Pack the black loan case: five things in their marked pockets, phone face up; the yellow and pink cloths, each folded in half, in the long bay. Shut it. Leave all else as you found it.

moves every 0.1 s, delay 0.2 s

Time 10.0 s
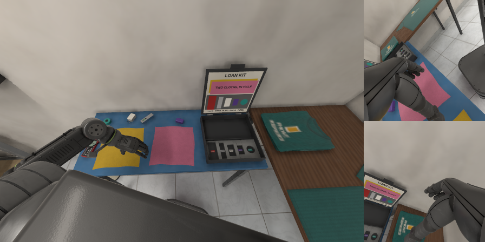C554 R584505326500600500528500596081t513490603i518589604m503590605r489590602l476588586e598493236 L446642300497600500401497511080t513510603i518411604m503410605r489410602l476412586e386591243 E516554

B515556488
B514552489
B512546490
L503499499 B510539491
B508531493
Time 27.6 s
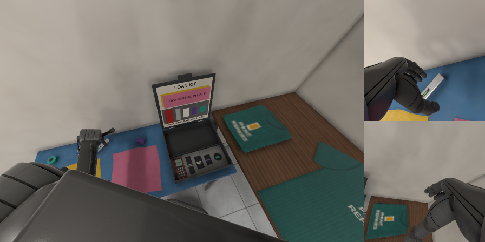C554 R584505326500600500528500596081t513490603i518589604m503590605r489590602l476588586e595493237 L390666328501600499577498436052t513493605i517428605m503428605r489428602l477426592e424624239 E516554

L490526501500495501500
L496518500
hold
L500503499
hold
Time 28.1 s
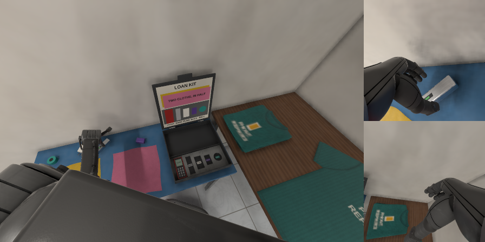C554 R584505326500600500528500596081t513490603i518589604m503590605r489590602l476588586e595493237 L381676330500600499586499448052t513493605i517428605m503428605r489428602l477426592e425625246 E516554

hold
hold
hold
L501500499
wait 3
L501505498501500500500t500498500i500503500m500503500r500502500l500502500
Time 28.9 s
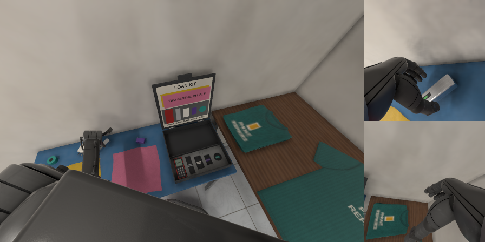C554 R584505326500600500528500596081t513490603i518589604m503590605r489590602l476588586e595493237 L381677330500600500586500448052t513493605i517428605m503428605r489428602l477426592e425625246 E516554

L501512498t500495500i500505500m500505500r500505500l500505500
L502516498i500505500
L501515499t500496500i500505500m500505500r500505500l500504500
L501510499t500496500i500505500m500505500r500505500l500504500
Lt500496500i500505500m500505500r500505500l500504500
